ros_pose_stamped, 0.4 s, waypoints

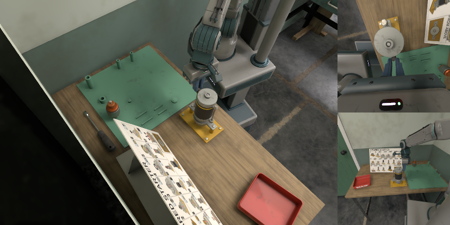R 358 267 186, 0 0 -100, 100 9 0, 9. Camera 701 711 910, -24 -46 -86, -90 44 1
pose: {position: {x: 0.3577, y: 0.2674, z: 0.1859}, orientation: {x: -0.675, y: -0.738, z: 0.000, w: 0.000}}
gripper: {position: 0.0090}

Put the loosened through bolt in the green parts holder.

pose: {position: {x: 0.3619, y: 0.2694, z: 0.1884}, orientation: {x: -0.374, y: -0.928, z: -0.001, w: 0.000}}
gripper: {position: 0.0000}
